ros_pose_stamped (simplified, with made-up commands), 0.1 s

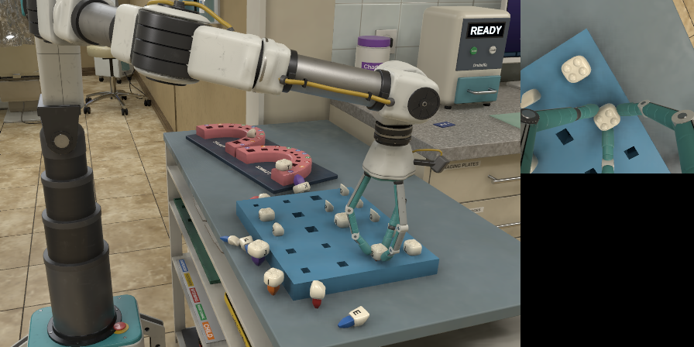R 533 -593 50, -1 0 -100, -86 -50 1, 24, tips 0 -18 199, 16 10 199, -15 9 199. Base. Camera 66 -1328 527, 29 88 -37, 95 -31 2
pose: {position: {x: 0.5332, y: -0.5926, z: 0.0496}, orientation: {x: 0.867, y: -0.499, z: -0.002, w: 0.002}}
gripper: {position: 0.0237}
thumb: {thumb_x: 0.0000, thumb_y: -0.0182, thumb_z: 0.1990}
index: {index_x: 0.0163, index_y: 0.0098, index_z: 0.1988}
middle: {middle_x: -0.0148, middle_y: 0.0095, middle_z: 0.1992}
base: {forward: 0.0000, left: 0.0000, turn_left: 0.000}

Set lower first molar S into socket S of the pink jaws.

pose: {position: {x: 0.5338, y: -0.5831, z: 0.0880}, orientation: {x: 0.878, y: -0.478, z: 0.002, w: 0.003}}
gripper: {position: 0.0090}
thumb: {thumb_x: 0.0000, thumb_y: -0.0060, thumb_z: 0.1954}
index: {index_x: 0.0030, index_y: 0.0020, index_z: 0.1941}
middle: {middle_x: 0.0003, middle_y: -0.0004, middle_z: 0.1937}
